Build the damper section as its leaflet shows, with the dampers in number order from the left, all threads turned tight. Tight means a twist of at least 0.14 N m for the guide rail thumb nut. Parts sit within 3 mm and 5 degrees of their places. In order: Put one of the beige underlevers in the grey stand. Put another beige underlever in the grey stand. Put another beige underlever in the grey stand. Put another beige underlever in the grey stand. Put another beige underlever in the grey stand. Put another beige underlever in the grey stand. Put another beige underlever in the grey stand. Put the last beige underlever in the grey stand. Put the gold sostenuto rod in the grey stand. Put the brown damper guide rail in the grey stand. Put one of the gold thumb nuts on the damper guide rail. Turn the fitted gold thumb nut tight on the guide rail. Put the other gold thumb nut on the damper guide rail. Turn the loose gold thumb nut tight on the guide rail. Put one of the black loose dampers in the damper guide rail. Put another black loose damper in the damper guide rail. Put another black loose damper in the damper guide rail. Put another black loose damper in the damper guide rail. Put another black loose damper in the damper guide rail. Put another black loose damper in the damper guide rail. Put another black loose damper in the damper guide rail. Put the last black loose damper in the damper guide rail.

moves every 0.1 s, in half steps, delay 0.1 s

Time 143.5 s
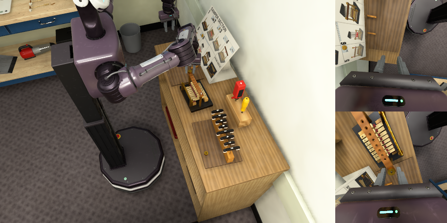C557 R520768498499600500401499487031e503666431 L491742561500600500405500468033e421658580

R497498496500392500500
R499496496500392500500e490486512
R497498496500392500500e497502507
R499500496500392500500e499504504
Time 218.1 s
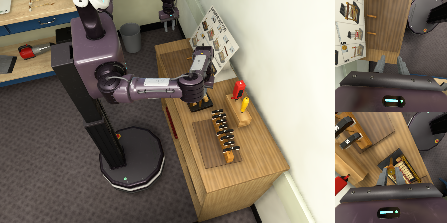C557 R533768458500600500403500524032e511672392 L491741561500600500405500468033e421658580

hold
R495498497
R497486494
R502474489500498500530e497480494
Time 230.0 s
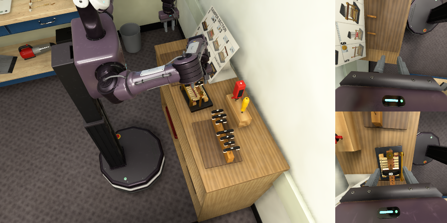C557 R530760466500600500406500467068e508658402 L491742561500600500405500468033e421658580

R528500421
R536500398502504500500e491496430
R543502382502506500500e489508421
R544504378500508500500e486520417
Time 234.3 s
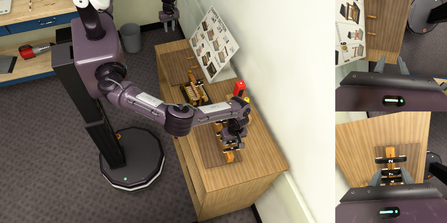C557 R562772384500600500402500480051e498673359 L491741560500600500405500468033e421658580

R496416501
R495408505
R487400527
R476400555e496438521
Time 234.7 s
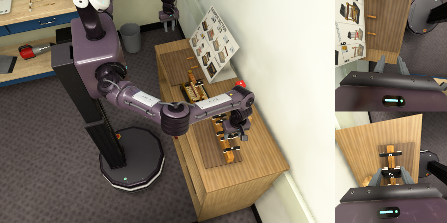C557 R562754385500600500402500480051e495667356 L491741560500600500405500468033e421658580

R464422588500498500500e502434534
R456448610500496500500e508446543
R450466621500494500500e516460550
R450472623500494502500e517464556
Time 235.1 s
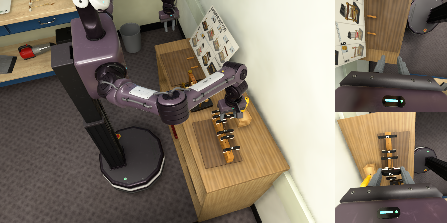C557 R554736406501600500402501478051e495652364 L491741560500600500405500468033e421658580

R452476621500494502500e518464564
R452476621502492500500e519472568
R450476621502492500500e515468577
R450476621500494500500e510466586
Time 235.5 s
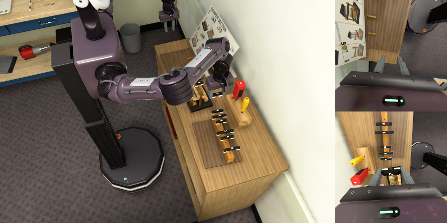C557 R543731434501600500404500473051e498645378 L491742561500600500405500468033e421658580

R452474621500494500500e510476588
R451476619502494502500e508484588
R457484604502496502500e498480586
R465496584502498500505e496488574
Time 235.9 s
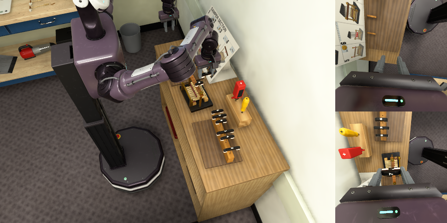C557 R533726461500600500405500469051e499639397 L491742561500600500405500468033e421658580

R477530551502498500500e509512549
R488564523e521532527
R496568503
R499554496
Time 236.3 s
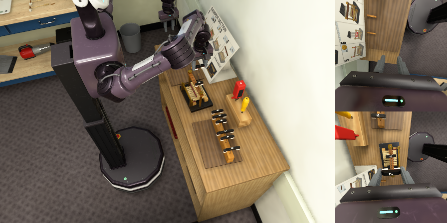C557 R529733471500600500405500468052e500641404 L491741561500600500405500468033e421658580

R499532496
R497516496
R495506497
hold
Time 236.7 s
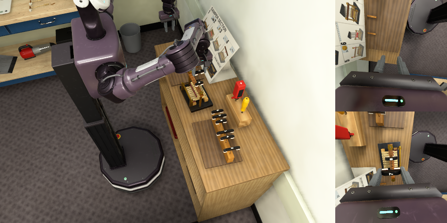C557 R529741471500600500405500468052e503646404 L491742561500600500405500468033e421658580

hold
hold
hold
hold
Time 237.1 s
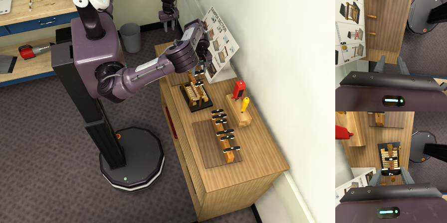C557 R529742471500600500405500468052e503646404 L491741561500600500405500468033e421658580

R499498494
hold
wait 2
R499502496
R499506496500498500500
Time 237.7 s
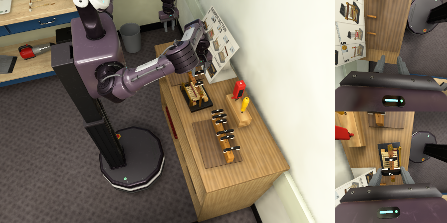C557 R529742470500600500405500468052e503646404 L491741561500600500405500468033e421658580

R497508496
R497508496
R497510496
R497510496
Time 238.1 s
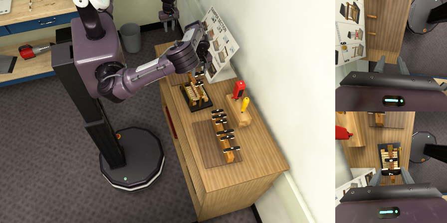C557 R529744470500600500406500467052e504647404 L491742561500600500405500468033e421658580

R498510498
R498510498
R497510496
R497510496
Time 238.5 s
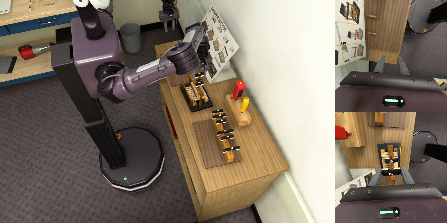C557 R529746470500600500406500467052e504648404 L491741561500600500405500468033e421658580

R497510496
R498510498
R498510498
R497510496
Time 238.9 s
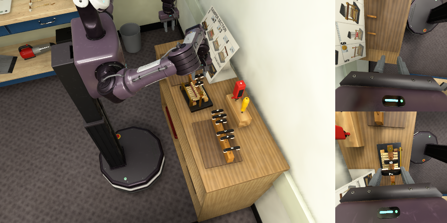C557 R529749470500600500406500467052e505650405 L491741561500600500405500468033e421658580

R497510496
R497510496
R497510496
R497510496
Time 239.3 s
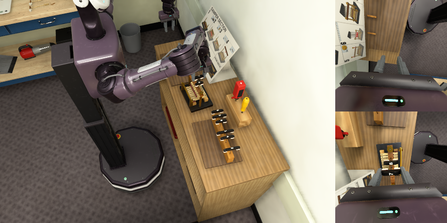C557 R529751470500600500406500467052e505651405 L491742561500600500405500468033e421658580

R498510498
R498510498
R499510496
R499510496
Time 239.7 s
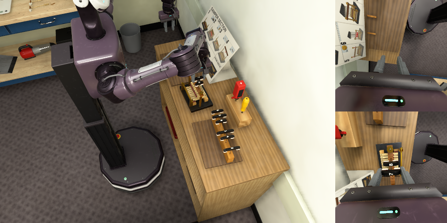C557 R529754471500600500406500467052e506653405 L491741561500600500405500468033e421658580

R497510496
R497510496
R499510496e500502510
R499510496
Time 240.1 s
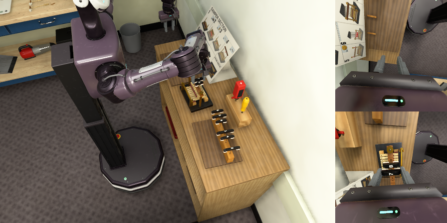C557 R529756470500600500406500467052e506654406 L491741561500600500405500468033e421658580

R497508496
R497510496
R499510496
R499508496
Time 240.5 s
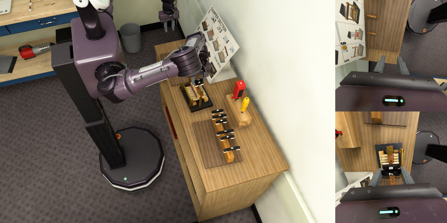C557 R529759470500600500406500467052e506654406 L491742561500600500405500468033e421658580

R497506496
R497502496
hold
hold
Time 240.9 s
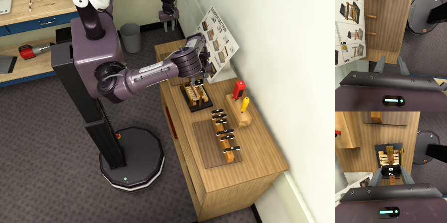C557 R529760470500600500406500467052e507655406 L491741561500600500405500468033e421658580

R500500498
hold
hold
hold
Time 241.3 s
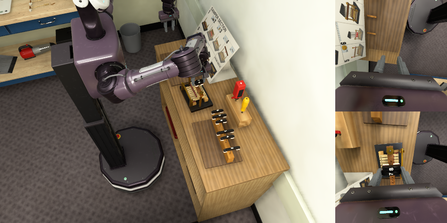C557 R529760470500600500406500467052e507655407 L491742561500600500405500468033e421658580

R497500496502500498512
hold
R500500498500500500500
hold
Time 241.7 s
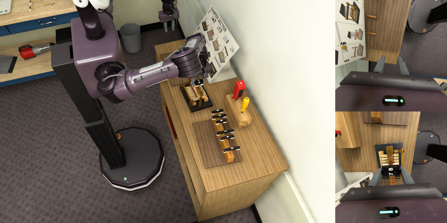C557 R529760470500600501406501467052e507655406 L491741561500600500405500468033e421658580

hold
R497498496
R497494496
R499482494
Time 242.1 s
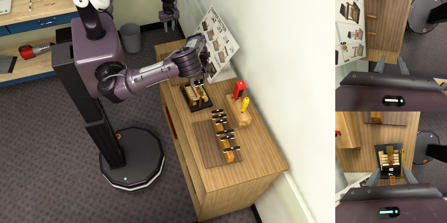C557 R529760470500600500406500467064e507655406 L491742561500600500405500468033e421658580

R502468487500500500510
R512454467
R526454442500502500500
R539480415500506500500
